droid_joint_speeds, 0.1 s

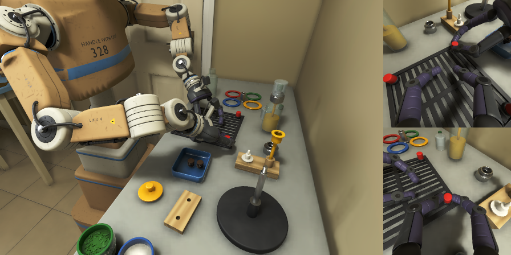R joints 47 29 -20 75 -67 -19 133, 581 -200 26, 54 60 -60, 75 -67 0, 11, tips 0 -13 145, 0 15 145. L joints 93 -10 -117 71 -24 -26 -144, 539 -131 31, 62 -51 -60, -64 -77 -1, 23, tips 0 20 146, 0 -20 146. Torso joints 448. Camera 590 -701 398, -19 80 -56, 97 23 0

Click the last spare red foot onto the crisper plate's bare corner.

[-0.05, 0.00, -0.02, -0.09, 0.08, 0.05, -0.13, 1.00, 0.000, 0.004, -0.011, 0.000, -0.003, -0.012, -0.14, -0.09, -0.09, -0.17, 0.11, 0.01, -0.06, 0.94, 0.000, -0.106, -0.043, 0.000, 0.144, -0.054, -0.001]
